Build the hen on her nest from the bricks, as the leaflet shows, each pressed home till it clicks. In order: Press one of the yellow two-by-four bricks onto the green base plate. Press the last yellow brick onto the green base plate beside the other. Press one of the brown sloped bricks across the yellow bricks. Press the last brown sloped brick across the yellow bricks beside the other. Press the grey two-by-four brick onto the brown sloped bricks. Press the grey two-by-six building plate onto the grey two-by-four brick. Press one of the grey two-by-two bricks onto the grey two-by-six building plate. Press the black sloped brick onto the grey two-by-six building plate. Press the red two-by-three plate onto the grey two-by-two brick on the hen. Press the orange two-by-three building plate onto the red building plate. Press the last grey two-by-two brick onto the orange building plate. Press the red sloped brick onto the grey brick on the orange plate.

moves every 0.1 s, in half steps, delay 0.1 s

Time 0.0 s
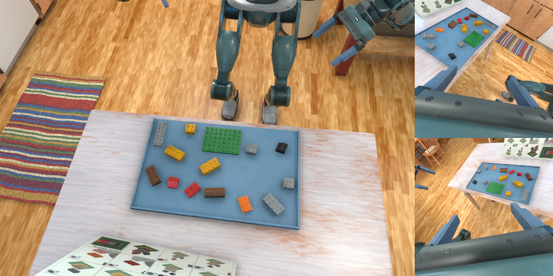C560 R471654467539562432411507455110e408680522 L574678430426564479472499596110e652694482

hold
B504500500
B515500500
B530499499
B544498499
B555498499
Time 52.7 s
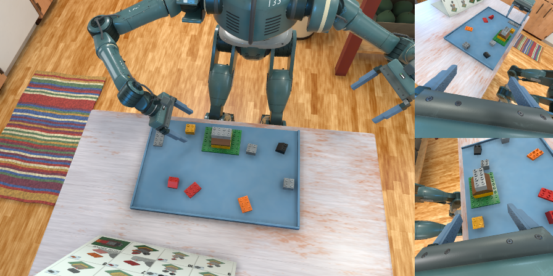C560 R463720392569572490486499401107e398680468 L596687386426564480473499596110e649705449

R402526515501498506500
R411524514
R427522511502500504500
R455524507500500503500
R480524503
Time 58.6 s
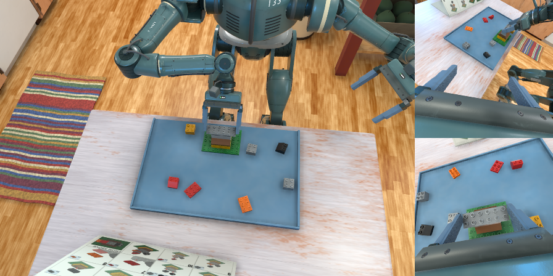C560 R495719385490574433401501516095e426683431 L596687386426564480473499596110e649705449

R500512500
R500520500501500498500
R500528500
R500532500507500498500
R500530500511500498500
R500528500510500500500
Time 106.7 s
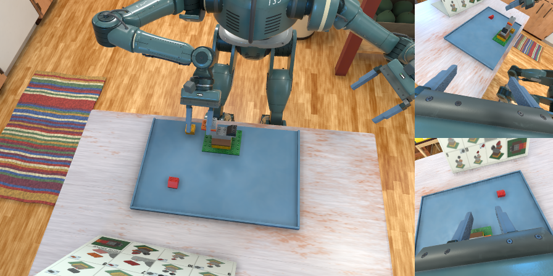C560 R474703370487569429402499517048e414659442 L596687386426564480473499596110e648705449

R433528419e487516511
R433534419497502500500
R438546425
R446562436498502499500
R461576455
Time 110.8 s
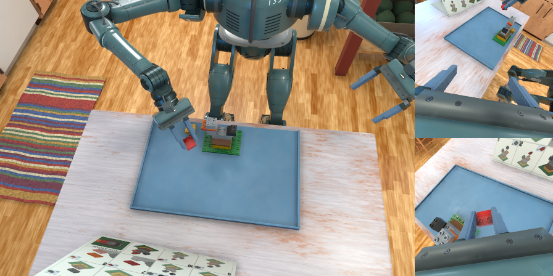C560 R474703369547568444424499435031e402661459 L596687386426564480473499596110e648705450

R545468550500442500500
R545468550500442500500e507500488
R544470552500442500500
R542478551500444500500
R535506540500454500500
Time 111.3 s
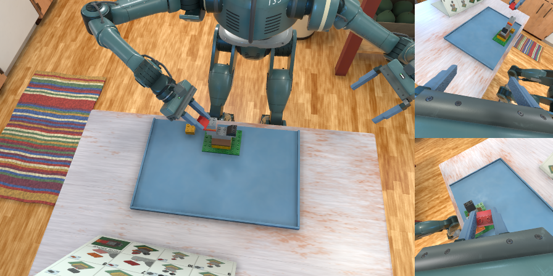C560 R485695383568569474465499406031e403663456 L596687386426564480473499596110e648705450

R523530526501468498500
R512536514501484498500
R504530505500494500500
R500518500
hold
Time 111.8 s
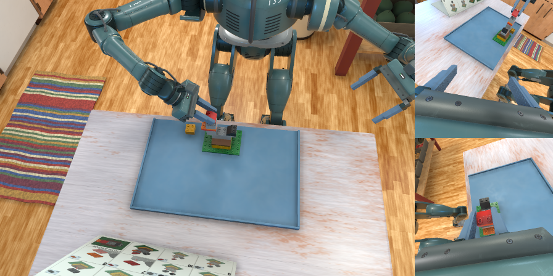C560 R490702388572568489485500401031e405667453 L596687386426564480473499596110e648705450

R500500500
hold
R500500500
R500504500
R500506500498500499500
R500506500
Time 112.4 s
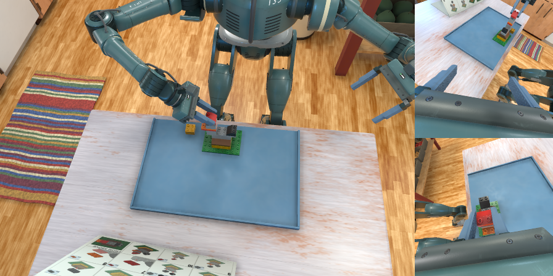C560 R490703388572568488484500401031e404667453 L596687386426564480473499596110e648705450

R500506500
hold
R500504500
R500504500
R500502500
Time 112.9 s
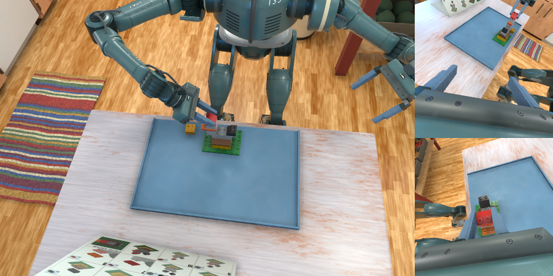C560 R490704388572568488484499401031e404668454 L596687386426564480473499596110e648705450

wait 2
R500506500
R500512500500500503500
R500516500
R500518500502500504500
R500518500
R500518500499500504500
R500520500
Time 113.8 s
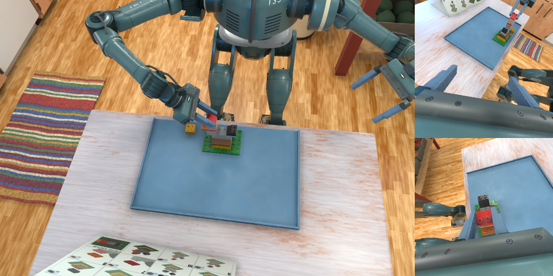C560 R490705388572568488484499401031e404668454 L596687386426564480473499596110e648705450

R500520500500500503500
R500518500502500501500
R500516500
R500512500
R500506500
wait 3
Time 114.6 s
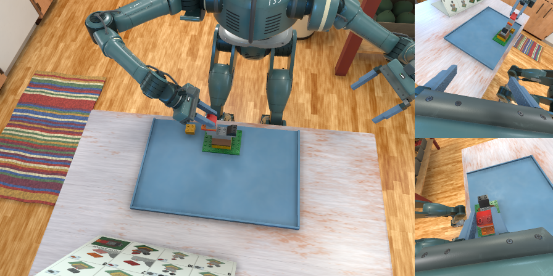C560 R490705388572568488484499401031e404668454 L596687386426564480473499596110e648705450

R500502500502500501513
R500500500502500501517
hold
hold
hold
R500498500
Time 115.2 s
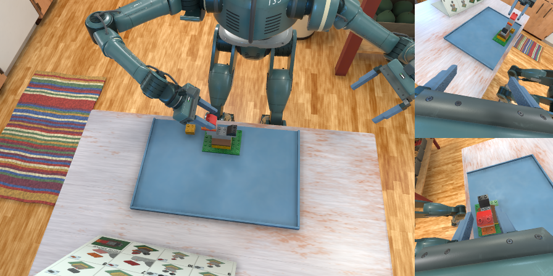C560 R490705388572569488484499401048e404668453 L596687386426564480473499596110e648705450

R499488502
R493474502
R472462507
R448456517
R422466525499500502500e473490554
